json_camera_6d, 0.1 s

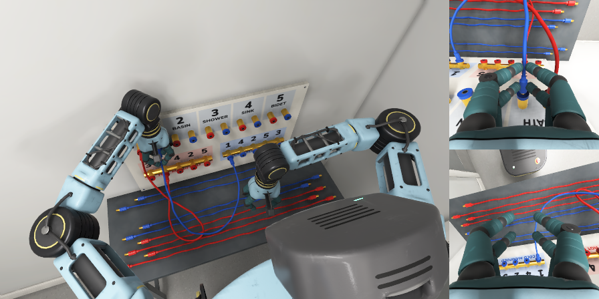R 106 156 783, -1 58 82, -99 7 -7, 28, tips 19 -22 131, 19 22 131, -19 22 131, -19 -22 131. L -197 24 788, -1 56 83, -95 25 -19, 2, tips 19 9 132, 19 -9 131, -19 -13 131, -19 10 130. Base. Camera 970, 1 -58 -82
{"right": {"position": [0.106, 0.156, 0.783], "rotation": [0.099, 0.812, -0.575, -0.995, 0.075, -0.066], "gripper": 0.028, "thumb": [0.019, -0.022, 0.131], "index": [0.019, 0.022, 0.131], "middle": [-0.019, 0.022, 0.131], "ring": [-0.019, -0.022, 0.131]}, "left": {"position": [-0.197, 0.024, 0.788], "rotation": [0.315, 0.788, -0.529, -0.949, 0.253, -0.188], "gripper": 0.002, "thumb": [0.019, 0.009, 0.132], "index": [0.019, -0.009, 0.131], "middle": [-0.019, -0.013, 0.131], "ring": [-0.019, 0.010, 0.130]}, "base": [0.000, 0.000, 0.000]}

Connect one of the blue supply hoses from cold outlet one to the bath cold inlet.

{"right": {"position": [0.106, 0.156, 0.783], "rotation": [0.099, 0.811, -0.577, -0.995, 0.075, -0.066], "gripper": 0.028, "thumb": [0.019, -0.023, 0.132], "index": [0.019, 0.022, 0.131], "middle": [-0.019, 0.022, 0.131], "ring": [-0.019, -0.022, 0.131]}, "left": {"position": [-0.203, 0.013, 0.801], "rotation": [0.317, 0.791, -0.523, -0.948, 0.255, -0.189], "gripper": 0.001, "thumb": [0.019, -0.027, 0.105], "index": [0.019, 0.038, 0.089], "middle": [-0.019, 0.032, 0.093], "ring": [-0.019, -0.034, 0.091]}, "base": [0.000, 0.000, 0.000]}
